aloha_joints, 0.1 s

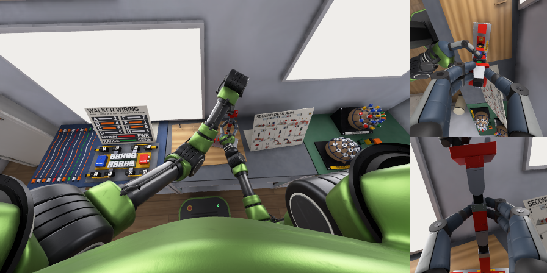R joints -6 -18 98 134 -23 -49, 566 -197 1021, 94 -30 14, -31 -95 0, 15, tips 0 -15 144, 12 18 146, -12 18 146. L joints -41 40 84 -13 -88 -160, 577 -182 1128, -4 -1 -100, 95 -30 -3, 14, tips 0 17 145, 12 -14 147, -12 -14 147. Torso joints 715. Base. Camera 99 -7 1703, 49 -4 -87, -8 -100 0
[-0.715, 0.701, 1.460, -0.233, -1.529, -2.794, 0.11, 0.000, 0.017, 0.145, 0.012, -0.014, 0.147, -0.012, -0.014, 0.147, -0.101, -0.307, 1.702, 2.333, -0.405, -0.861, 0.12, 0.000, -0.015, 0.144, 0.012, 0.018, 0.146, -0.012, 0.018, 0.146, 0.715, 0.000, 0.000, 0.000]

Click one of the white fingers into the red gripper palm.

[-0.715, 0.700, 1.460, -0.233, -1.529, -2.793, 0.14, 0.000, 0.019, 0.145, 0.012, -0.016, 0.147, -0.012, -0.017, 0.147, -0.100, -0.308, 1.703, 2.327, -0.407, -0.855, 0.00, 0.000, 0.014, 0.127, 0.012, -0.010, 0.134, -0.012, -0.009, 0.134, 0.715, 0.000, 0.000, 0.000]
